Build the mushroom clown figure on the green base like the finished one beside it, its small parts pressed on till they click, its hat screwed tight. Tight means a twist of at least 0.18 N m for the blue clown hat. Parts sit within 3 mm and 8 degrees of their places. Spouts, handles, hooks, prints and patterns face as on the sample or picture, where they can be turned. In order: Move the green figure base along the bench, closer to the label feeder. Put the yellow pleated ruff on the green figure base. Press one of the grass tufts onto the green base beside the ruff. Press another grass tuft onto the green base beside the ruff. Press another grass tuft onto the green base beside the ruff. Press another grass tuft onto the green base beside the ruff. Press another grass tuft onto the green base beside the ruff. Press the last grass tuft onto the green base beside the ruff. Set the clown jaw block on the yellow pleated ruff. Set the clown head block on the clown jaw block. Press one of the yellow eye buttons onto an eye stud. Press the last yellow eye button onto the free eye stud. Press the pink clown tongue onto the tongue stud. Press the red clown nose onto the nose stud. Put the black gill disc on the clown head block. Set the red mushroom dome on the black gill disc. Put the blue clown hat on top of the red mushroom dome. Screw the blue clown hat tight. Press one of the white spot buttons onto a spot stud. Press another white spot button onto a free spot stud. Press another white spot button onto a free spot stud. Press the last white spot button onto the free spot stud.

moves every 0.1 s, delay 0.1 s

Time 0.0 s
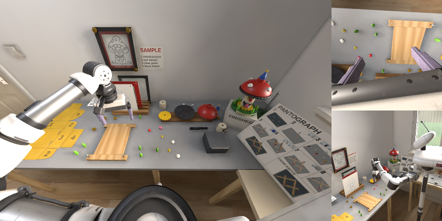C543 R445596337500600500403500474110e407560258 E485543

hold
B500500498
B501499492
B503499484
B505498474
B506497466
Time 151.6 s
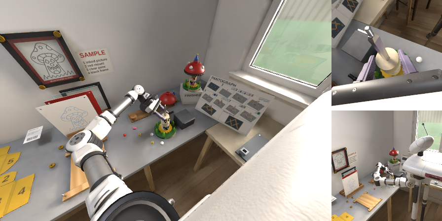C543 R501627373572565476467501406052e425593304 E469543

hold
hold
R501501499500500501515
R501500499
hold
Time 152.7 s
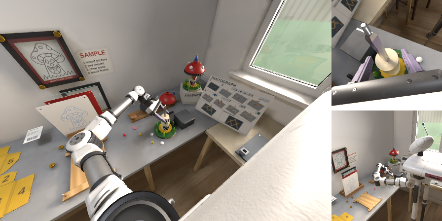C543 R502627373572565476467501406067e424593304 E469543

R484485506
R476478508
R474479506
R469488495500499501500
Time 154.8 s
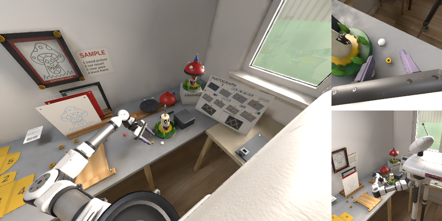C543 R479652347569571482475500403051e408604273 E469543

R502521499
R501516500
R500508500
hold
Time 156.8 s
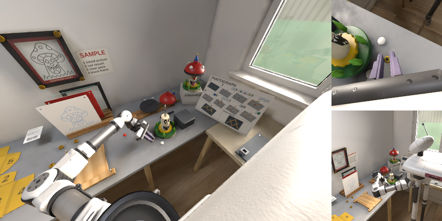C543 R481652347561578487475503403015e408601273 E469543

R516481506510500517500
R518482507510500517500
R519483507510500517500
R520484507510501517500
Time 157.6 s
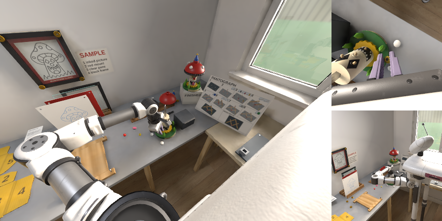C543 R494639352521597510470516406015e413574291 E469543

R521487509510501518500
R519487509510500517500
R519488509510500517500
R518488510510500517500
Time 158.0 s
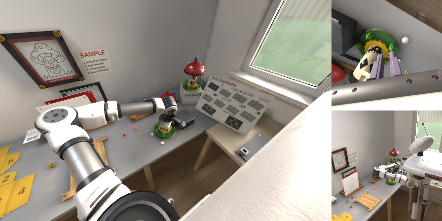C543 R503633356495597524464521409015e425561304 E469543

R517489510510500517500
R515490510510500517500
R513491510510501518500
R510492510510501518500
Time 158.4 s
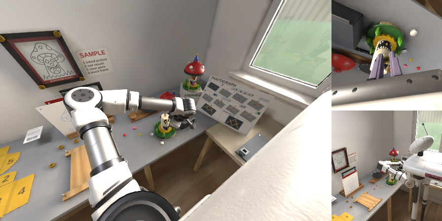C543 R510629359473589538459525412015e442552315 E469543

R506495510509500517500
R502497510509500515500
R499498509507500512500
R497499506505500508500
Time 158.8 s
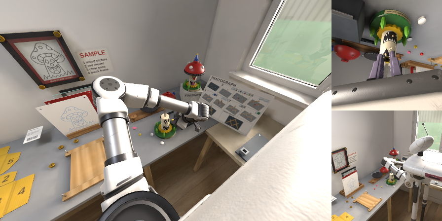C543 R513627363454574549452526416015e457548322 E469543

R497500503503500504500
R498501501
hold
hold
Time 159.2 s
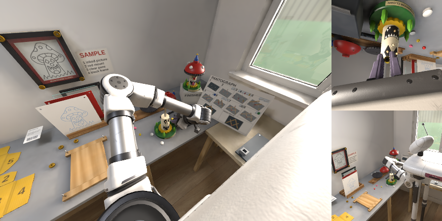C543 R512627365449568553450526417015e461548324 E469543

hold
R500508502
R499515504
R499518505
R498514505500500501500
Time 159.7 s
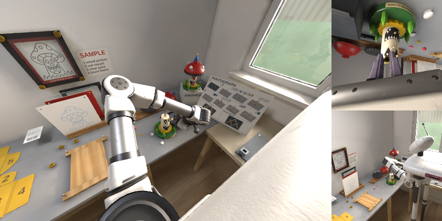C543 R512630366449568552450526417015e461549324 E469543

R497508504
R495503503
R494500503
R494500503
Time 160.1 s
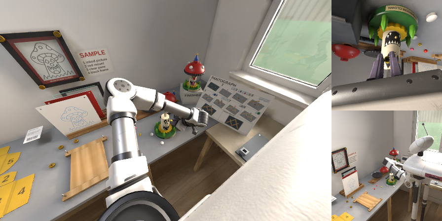C543 R511633368448568552450526417015e462552325 E469543

R494500504
R495500503
R495500503
R496500502
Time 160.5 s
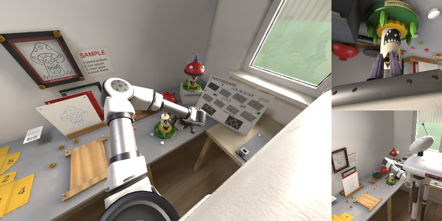C543 R509633369448568552450526417015e460551324 E469543

hold
R497500501500499500500
hold
hold
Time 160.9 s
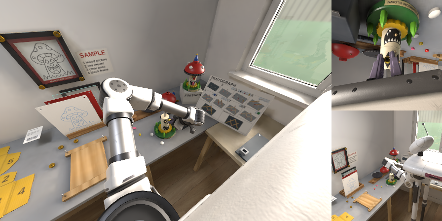C543 R508633369449568552450526417015e459551324 E469543

R500500499
R503500498
R503500497
hold
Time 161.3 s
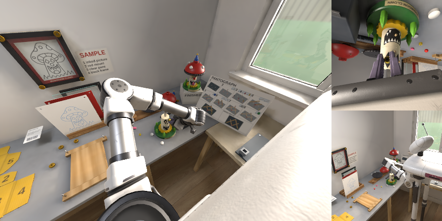C543 R509633369449568552450526417015e460551324 E469543

hold
R502500498500500500510
R502500498500500500509
hold
hold
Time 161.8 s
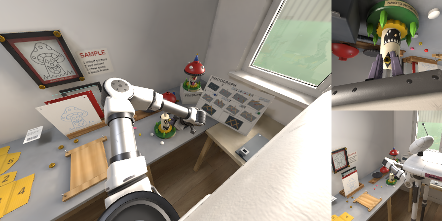C543 R509633369448568552450526417018e460551324 E469543

hold
hold
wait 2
R506493495500500500506
R513487488
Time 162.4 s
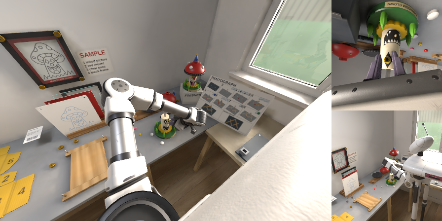C543 R509633368448568552450526417024e460551325 E469543

R517482479499500498500
R515483472497500496500
R509485464495500491500
R501489458492500487500
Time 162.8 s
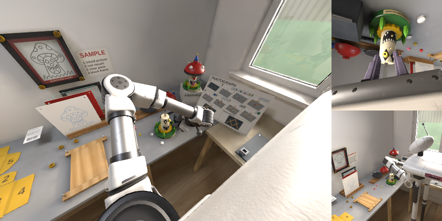C543 R515627359451571551451526417030e462548324 E469543

R490494461490499484500e452500478
R483498469490499483500
R476502479490499482500
R472504485490500482500
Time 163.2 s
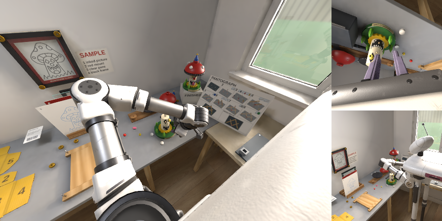C543 R511624345468586541457525413030e446547316 E469543

R468506490490500482500
R467507494490500483500
R465508497490500483500
R463509500490500483500
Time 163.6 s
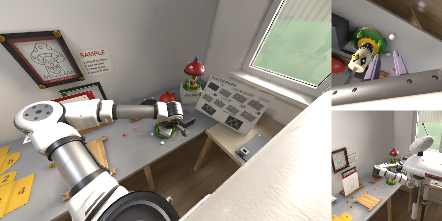C543 R500626342487595530462523410030e422554299 E469543

R462511502490499482500
R462512503490499483500
R462512504490500483500
R462513505490500483500e485537466
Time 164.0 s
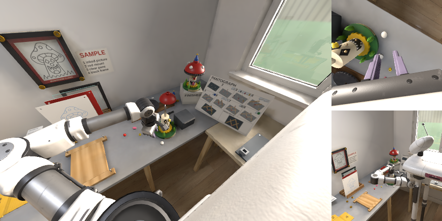C543 R483630343513598514468518407030e407567278 E469543

R462514507490500483500
R464515509490500483500
R466515511490500483500
R468515514490500483500
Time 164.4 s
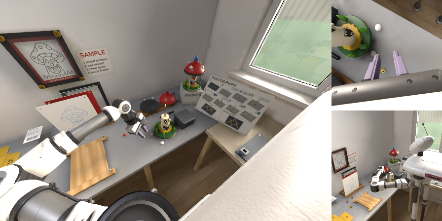C543 R469636346536593501472512405030e403580267 E469543

R470517517490500483500
R474518521491500484500
R481518526491500485500
R488517529492499486500
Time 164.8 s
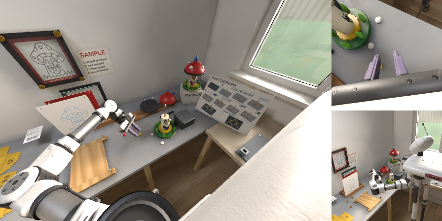C543 R457642353557582489474505404030e405592270 E469543

R496515526493499489500
R500511521495499492500
R501505513498500496500
hold
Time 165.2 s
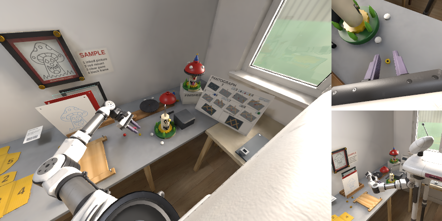C543 R456647363568571482475500403030e411598283 E469543

hold
hold
hold
R501509499
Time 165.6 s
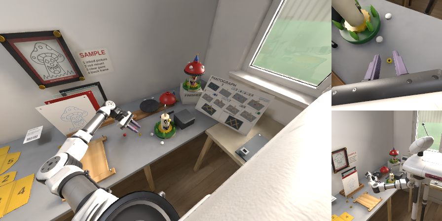C543 R456647364568571482474500403030e412599284 E469543

R503517499
R504524498
R504524499
R502521499
